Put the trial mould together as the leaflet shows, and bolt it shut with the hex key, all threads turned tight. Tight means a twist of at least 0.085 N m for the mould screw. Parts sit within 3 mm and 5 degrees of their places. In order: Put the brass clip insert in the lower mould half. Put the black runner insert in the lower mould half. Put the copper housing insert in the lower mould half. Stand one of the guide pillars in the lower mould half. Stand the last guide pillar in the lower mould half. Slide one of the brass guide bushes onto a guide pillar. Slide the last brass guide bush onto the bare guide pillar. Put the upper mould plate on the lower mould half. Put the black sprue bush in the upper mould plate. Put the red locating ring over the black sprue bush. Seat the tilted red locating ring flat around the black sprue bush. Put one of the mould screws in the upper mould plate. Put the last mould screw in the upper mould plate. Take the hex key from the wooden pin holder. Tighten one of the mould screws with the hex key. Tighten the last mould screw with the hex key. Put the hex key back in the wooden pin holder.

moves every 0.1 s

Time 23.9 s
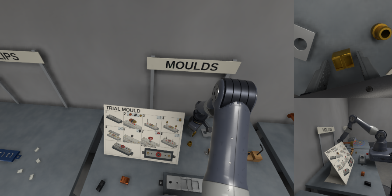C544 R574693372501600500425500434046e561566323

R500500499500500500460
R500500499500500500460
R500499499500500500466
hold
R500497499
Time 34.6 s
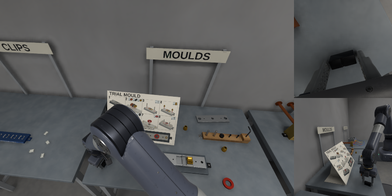C544 R442693327500600500457500410049e483567295

R501500499500500500460
R501499500500500500460
R501499500500500500490
R501497500500500500490
R502487499500499500490
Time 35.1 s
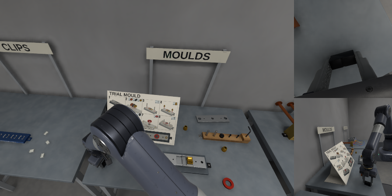C544 R442693327501600500457500410045e483567295

R507475499
R521466500500497501500
R535463500500496501500
R546468500500495500500
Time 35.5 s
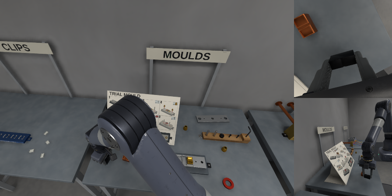C544 R451680327499600500461500408045e492556292

R552476500500495499500
R555483500500496499500
R556486499500496500500
R556490499500495500500
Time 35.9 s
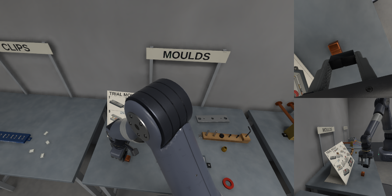C544 R474672327499600500468500405045e507544290

R556492500500495499500
R558494500500495499500
R558496500500496500500
R558498500500496500500
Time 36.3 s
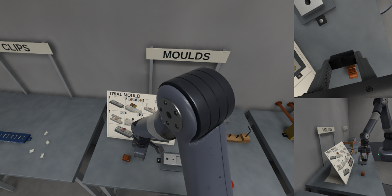C544 R498670327499600500474500403045e520538290

R557499500500495499500
R558501500500495499500
R558503500500495499500
R558505500500496499500
